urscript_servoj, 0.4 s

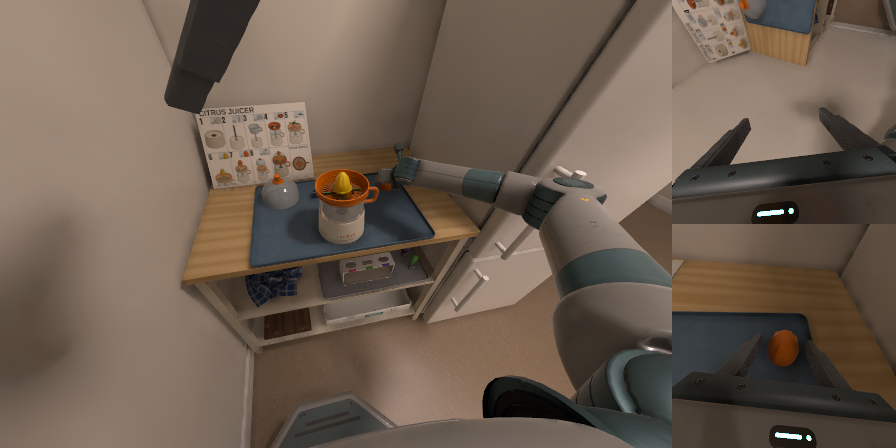R joints 74 48 -87 87 -147 54 70, 844 -385 38, 75 -14 -65, -19 -98 0, 82. L joints 159 3 -104 98 126 -115 1, 410 62 550, 38 63 -68, -84 -8 -54, 128. Torso joints 661. Base. Head -12 45. Camera 134 -19 568, 68 -15 -71, -21 -98 0
servoj([1.2899, 0.8291, -1.5246, 1.5106, -2.5734, 0.9381, 1.2266]) # right
rq_move(92) # right
servoj([2.7732, 0.0544, -1.8096, 1.7127, 2.1930, -2.0047, 0.0182]) # left
rq_move(0) # left
set_torso([0.661])
set_base([0.000, 0.000, 0.0000])
set_head([-0.2106, 0.7924])

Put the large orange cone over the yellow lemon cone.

servoj([1.2901, 0.8233, -1.5464, 1.4956, -2.5829, 0.9188, 1.2435]) # right
set_base([0.000, 0.000, 0.0001])
